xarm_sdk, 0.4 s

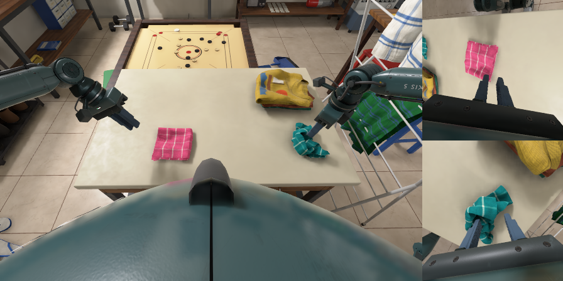R 502 -347 848, 7 7 -99, 72 -70 0, 51. L 491 248 881, -5 -49 -87, 7 86 -50, 18. Base. Head 0 55. Camera 101 0 1352, 57 0 -82, 0 -100 0
right.set_servo_cartesian([502.2, -347.1, 848.4, -179.9, -5.9, 46.0])
right.set_gripper_position(392)
left.set_servo_cartesian([490.7, 247.6, 881.1, -150.2, -0.3, 174.9])
left.set_gripper_position(140)
base.move(0.0, 0.0, 0.0)
head.move(0.0, 55.1)

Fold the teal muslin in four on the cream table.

right.set_servo_cartesian([505.9, -343.2, 828.0, -180.0, -6.0, 46.0])
left.set_servo_cartesian([490.7, 247.5, 881.2, -150.2, -0.3, 174.9])
base.move(0.0, 0.1, 0.0)
